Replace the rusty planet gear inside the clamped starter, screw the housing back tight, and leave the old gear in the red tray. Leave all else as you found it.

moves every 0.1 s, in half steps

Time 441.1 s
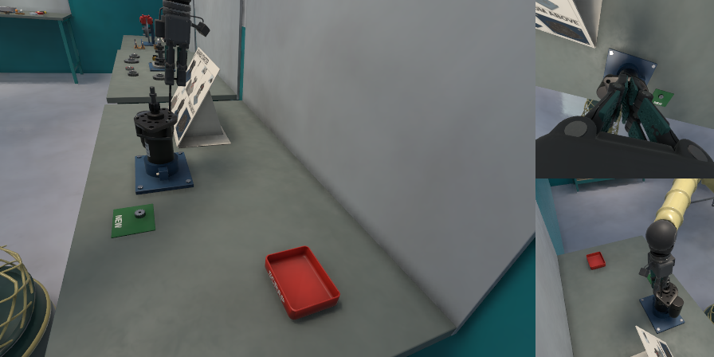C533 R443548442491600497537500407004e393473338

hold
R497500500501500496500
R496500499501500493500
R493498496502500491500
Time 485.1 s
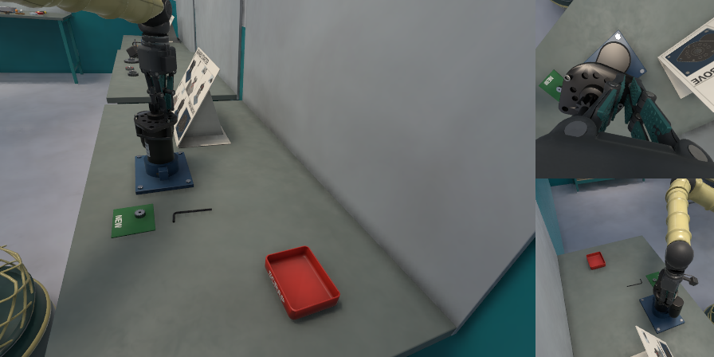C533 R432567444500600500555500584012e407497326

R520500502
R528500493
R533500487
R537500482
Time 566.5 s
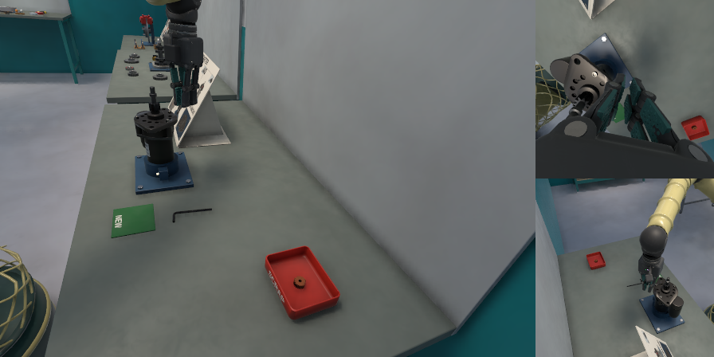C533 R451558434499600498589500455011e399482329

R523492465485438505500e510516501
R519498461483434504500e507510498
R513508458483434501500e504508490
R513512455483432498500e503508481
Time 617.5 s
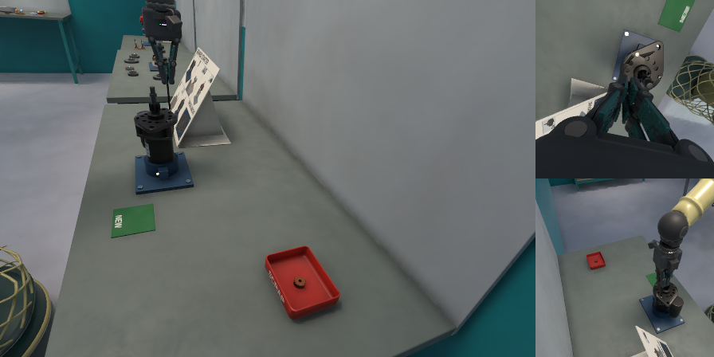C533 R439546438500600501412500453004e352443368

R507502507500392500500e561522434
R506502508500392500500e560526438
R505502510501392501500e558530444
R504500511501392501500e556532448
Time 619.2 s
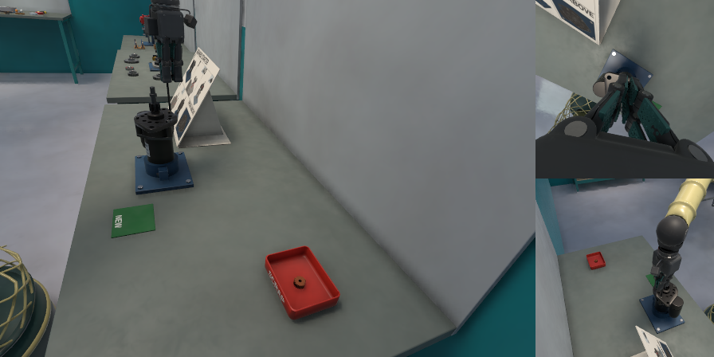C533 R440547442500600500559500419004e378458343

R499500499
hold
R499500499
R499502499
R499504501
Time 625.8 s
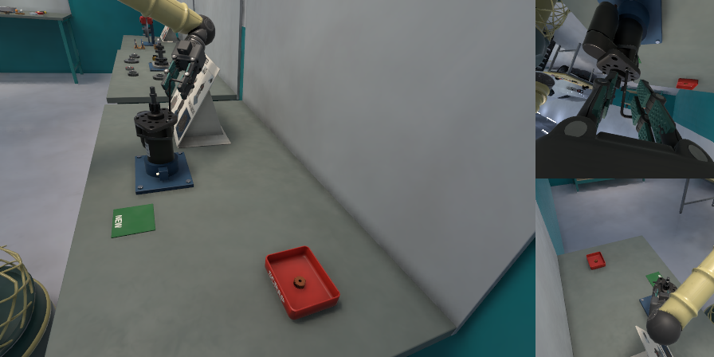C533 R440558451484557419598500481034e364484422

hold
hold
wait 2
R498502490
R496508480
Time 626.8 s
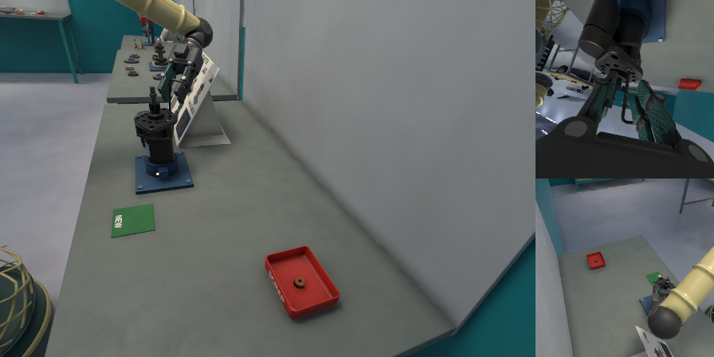C533 R439560446484557419598500481034e364481420

hold
hold
R499500501500500500466
hold
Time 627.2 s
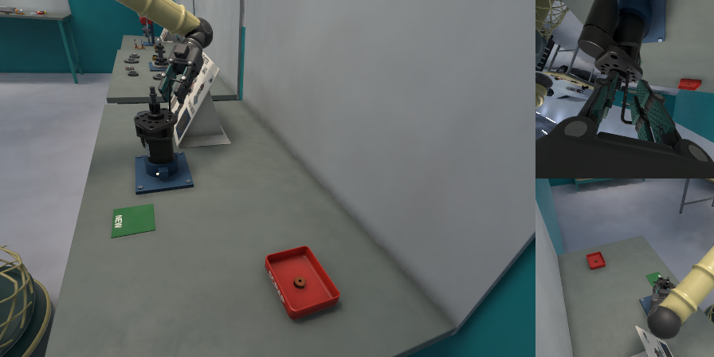C533 R439560446484557419598500481024e364481420

hold
hold
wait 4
R500490500
R501480499500502500500
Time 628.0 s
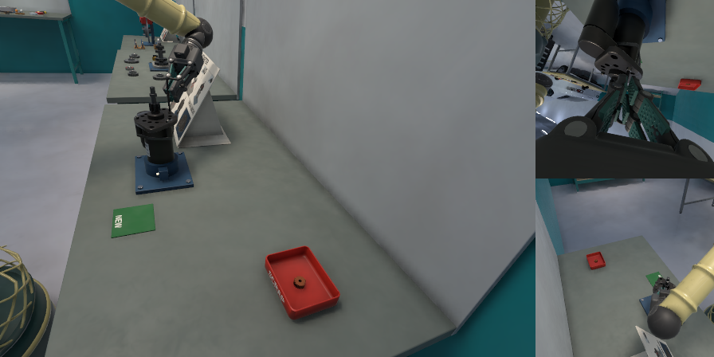C533 R439560446484557419598500481005e363481420

R509476492504508498500
R522478487508516497500
R536490481519530493500
R544502475528546490500
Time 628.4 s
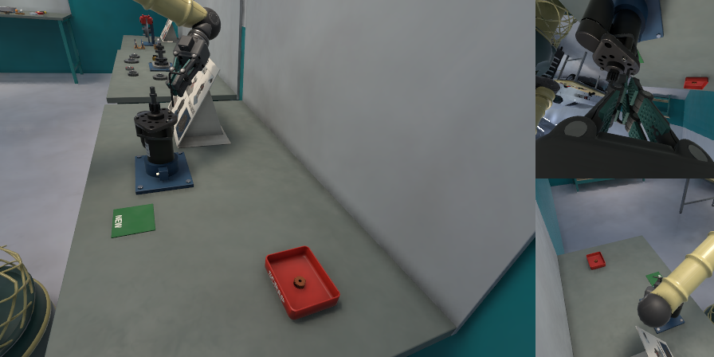C533 R442555444479561424596499472005e368480415

R552512469532556485500
R558518468531560480500
R559520470531560474500
R560522468528560471500
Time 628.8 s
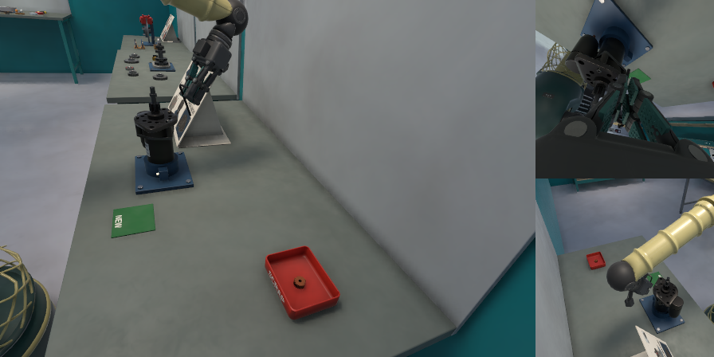C533 R456559437461582458572499431005e379480401

R560526468525560469500
R563528468522562466500
R563530465516562464500
R564530464513562461500
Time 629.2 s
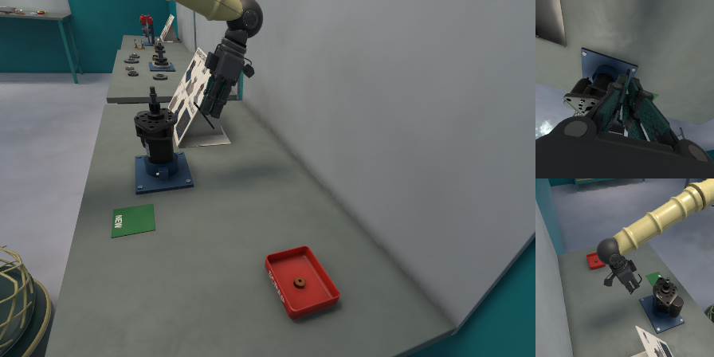C533 R469565430470595488534499406005e382475389

R566532465507560458500
R569534465503560457500
R569536465499560459500
R569536462493562459500
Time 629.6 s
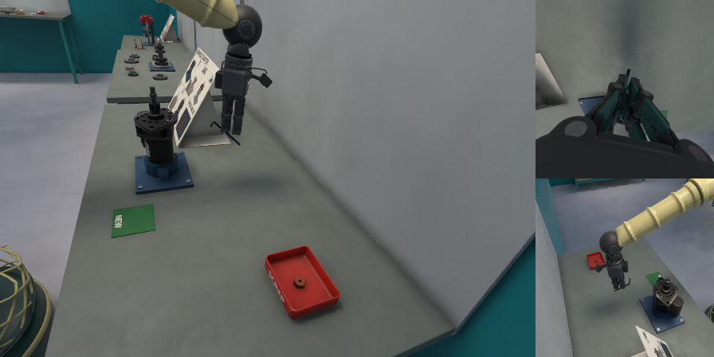C533 R483571423493600500494499400005e380472388

R568538459488562460500
R567540461484562461500
R568544459479562463500
R571546459477560466500
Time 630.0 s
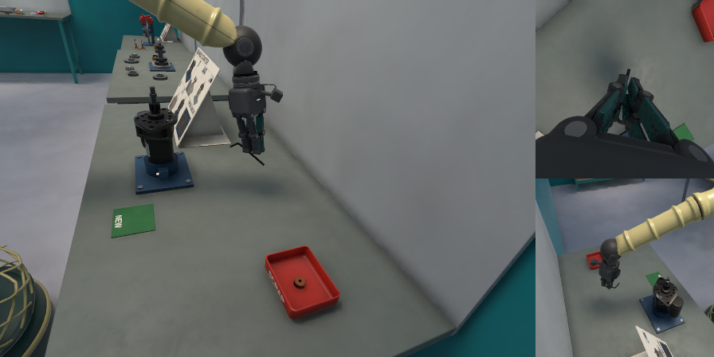C533 R500582413520597485444499417005e378480403

R573548457473560468500
R571552459470558471500e535630566
R571560459470552476500e556638531
R568564459473544482500e565640502
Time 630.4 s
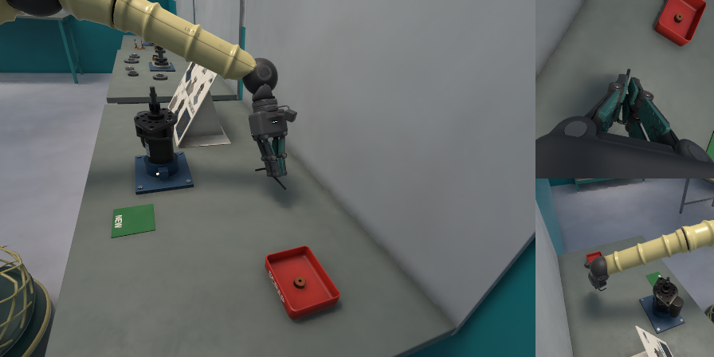C533 R515593404526587457415499448005e387507415

R553564467482526490500
R536560481
R516544491
R504530498500500497500
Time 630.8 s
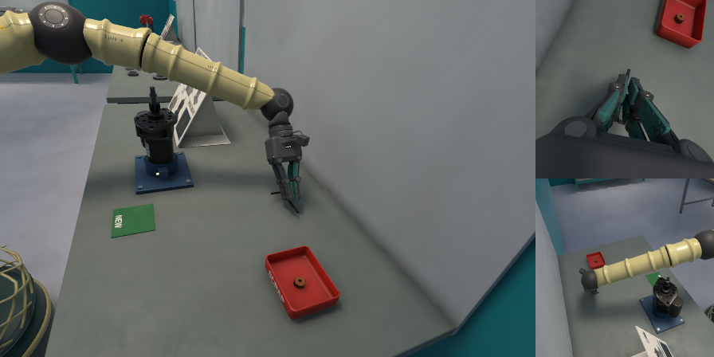C533 R524606399524582448409499458005e396525412

R500516500
R500504500
R499498499
hold
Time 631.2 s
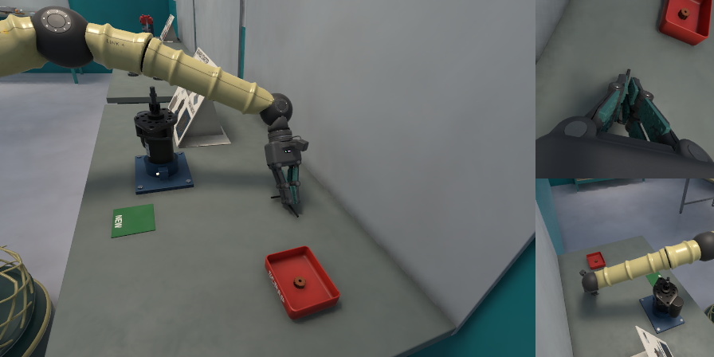C533 R524608399524582448409500458005e396526412

hold
R500502500
R500504500
R500506500
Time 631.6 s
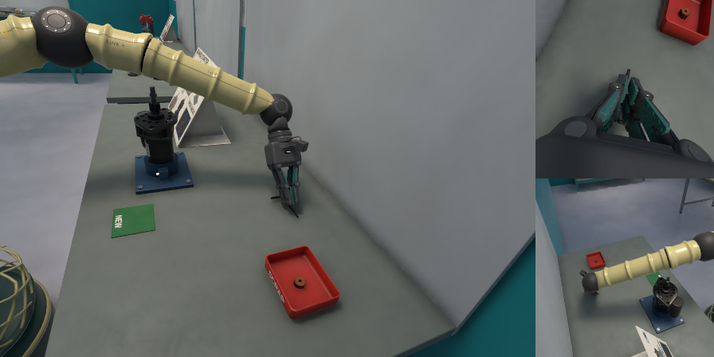C533 R524608399524582448409500459005e396527412

R499504501
R499504501
R500504500
R499506499
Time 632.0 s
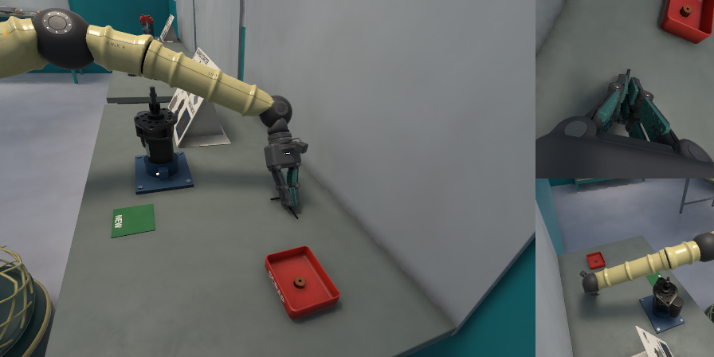C533 R524609399524582448409500458005e396527412

R500500500
hold
hold
hold
hold
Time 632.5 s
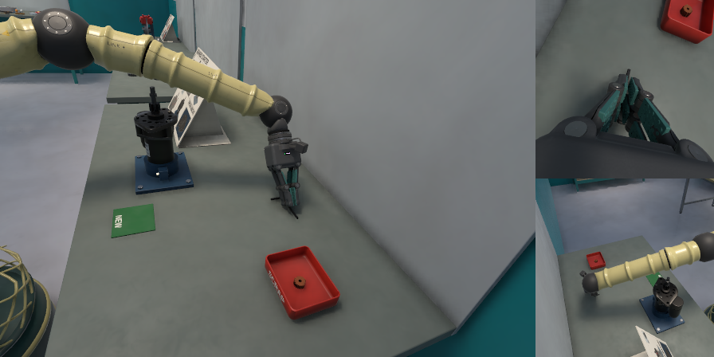C533 R524609399524582448409500458005e396527412

hold
R499500499500500500516
hold
hold
hold
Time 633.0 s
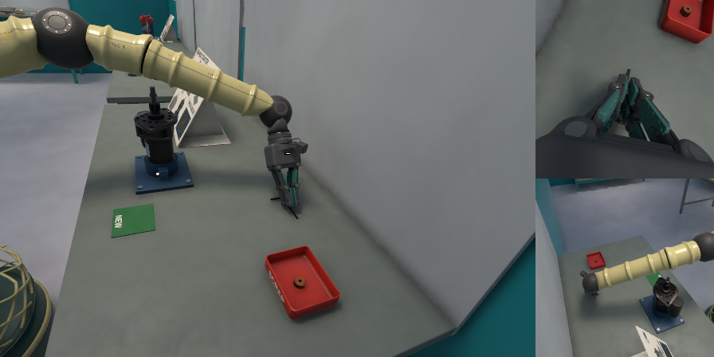C533 R524609399524582448409500458005e396527412

hold
hold
hold
hold
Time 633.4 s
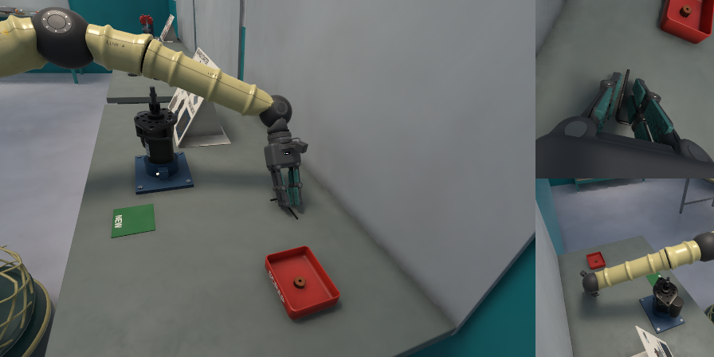C533 R524609399524582448409500458022e396527412

R497480500500500500528
R496458499500498500500
R489432498500494500500
R481418497500486500500
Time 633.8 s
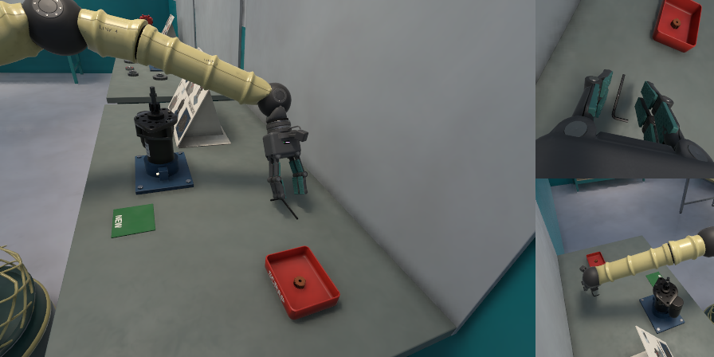C533 R522599398526582449411500455050e394520413

R474410496500474500500
R470410495500464500500
R470420495500460500500
R474438496499462501500
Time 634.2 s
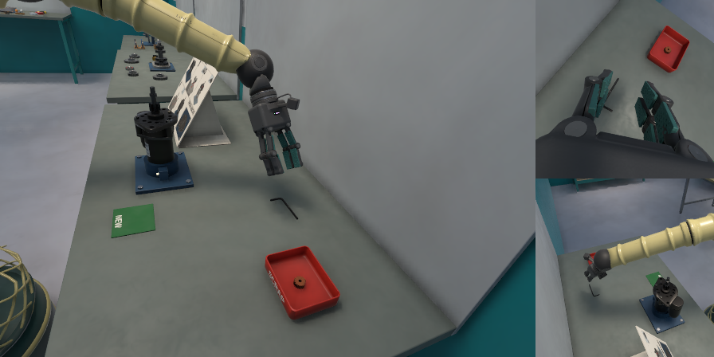C533 R516581397539582458426501433050e382497415

R484462497499472501500
R491480498500480500500
R496492499
hold
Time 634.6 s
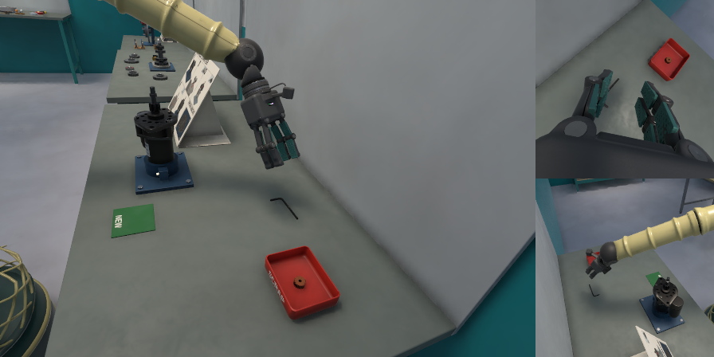C533 R514577397544581463435500424050e377487412

hold
hold
hold
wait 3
R499498499
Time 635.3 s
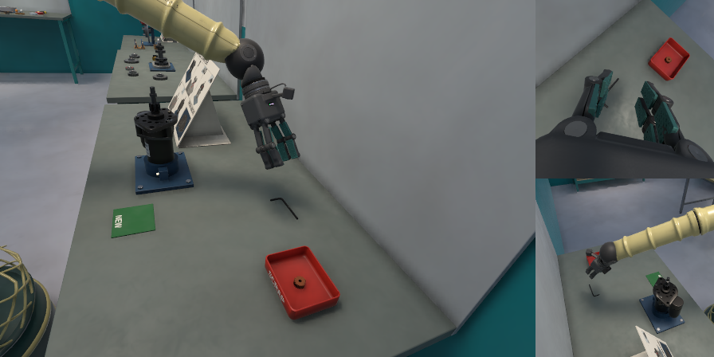C533 R515577397544582462435500424050e377488412

R499498499500498500500
hold
hold
hold
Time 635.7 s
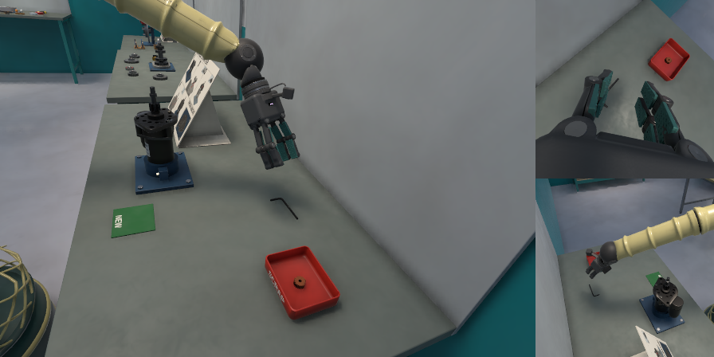C533 R514577397544582463436500424050e377487412

hold
hold
hold
hold
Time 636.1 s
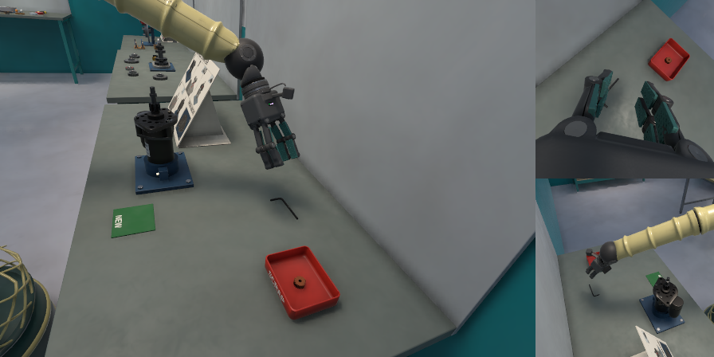C533 R514577397544582463436500424050e377487412

hold
hold
hold
hold
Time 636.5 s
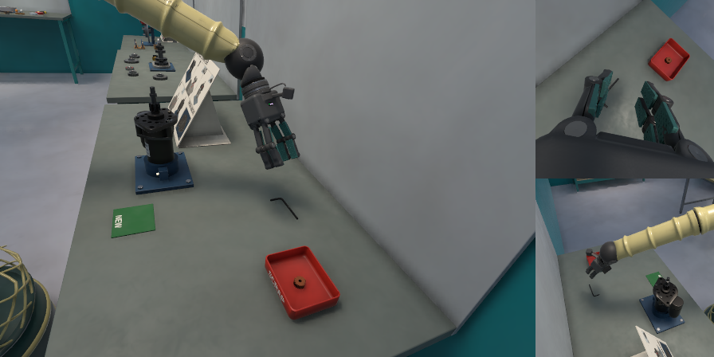C533 R514577397544582463436500424050e377487412

done
